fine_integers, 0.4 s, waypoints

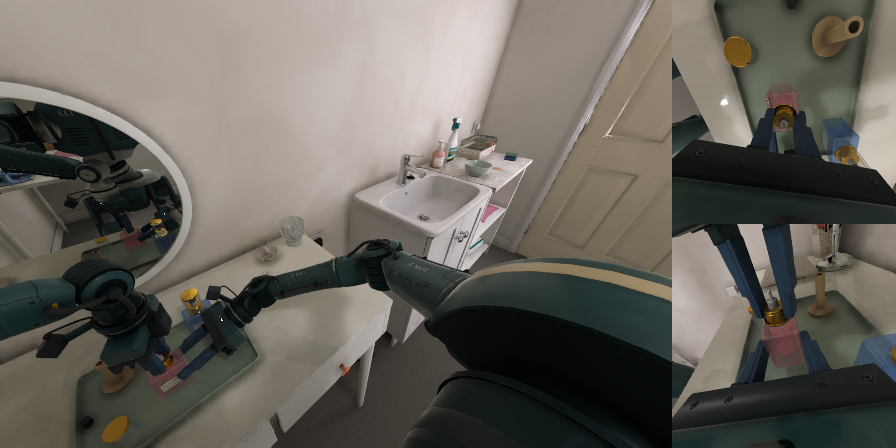R 489 40 45, -6 95 -30, 100 6 0, 44. L 488 64 90, 0 0 -100, 96 -30 0, 27. Base. Camera 99 -56 550, 65 -53 -55, -63 -78 0
48947,3967,4530,-13802,-14633,-10064,4370,48787,6370,9026,-25254,-18611,15,2671,0,0,0

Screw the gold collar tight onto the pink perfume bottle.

48917,3976,4533,-13790,-14647,-10076,3392,48796,6402,9020,-29780,-9883,-4,39,-8,19,1
